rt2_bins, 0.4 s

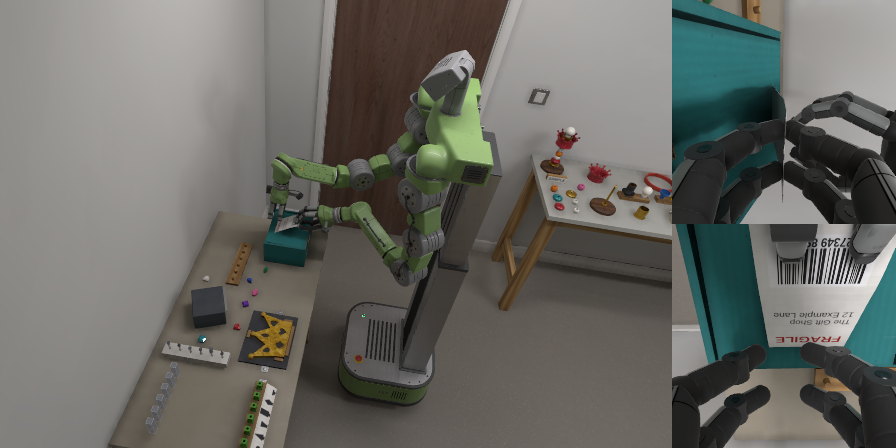R 585 -24 974, 9 -1 -100, -1 100 -1, 25, tips 18 -21 146, 18 20 147, -18 20 146, -18 -19 146. L 490 -1 980, 93 0 -38, 38 -1 93, 0, tips 18 6 146, 18 -6 145, -18 -6 146, -18 5 146. Base. Camera 276 1361 2294, 4 -72 -69, -99 -14 9

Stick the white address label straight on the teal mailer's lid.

0 127 143 104 128 128 128 205 128 128 128 128 128 128 128 128 128 128 128 128 129 128 119 128 128 128 255 128 128 128 128 128 128 128 128 128 128 128 128 128 128 128
